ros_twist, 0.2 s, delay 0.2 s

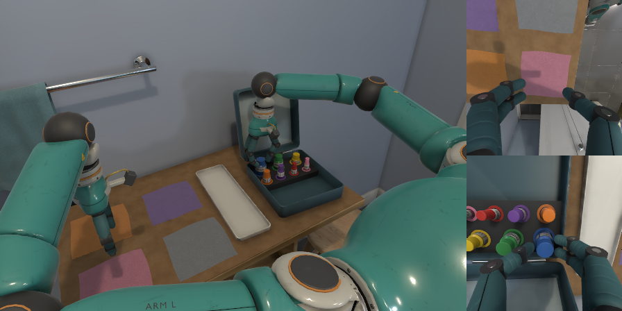R 575 -65 75, -2 6 -100, 14 99 5, 31, tips 0 -24 146, 12 23 147, -12 23 146. L 472 416 140, 0 1 -100, -99 11 0, 58, tips 0 38 145, 12 -37 147, -12 -37 146. Camera -40 427 593, 71 -45 -54, -56 -83 -5

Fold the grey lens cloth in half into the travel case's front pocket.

right_twist: {linear: {x: -0.051, y: -0.062, z: 0.086}, angular: {x: 0.00, y: 0.00, z: 0.00}}
right_gripper: {position: 0.031}
right_thumb: {thumb_x: 0.000, thumb_y: 0.000, thumb_z: 0.000}
right_index: {index_x: 0.000, index_y: 0.000, index_z: 0.000}
right_middle: {middle_x: 0.000, middle_y: 0.000, middle_z: 0.000}
left_twist: {linear: {x: -0.005, y: -0.077, z: -0.021}, angular: {x: 0.00, y: 0.00, z: 0.00}}
left_gripper: {position: 0.044}
left_thumb: {thumb_x: 0.000, thumb_y: -0.016, thumb_z: 0.000}
left_index: {index_x: 0.000, index_y: 0.015, index_z: 0.000}
left_middle: {middle_x: 0.000, middle_y: 0.015, middle_z: 0.000}
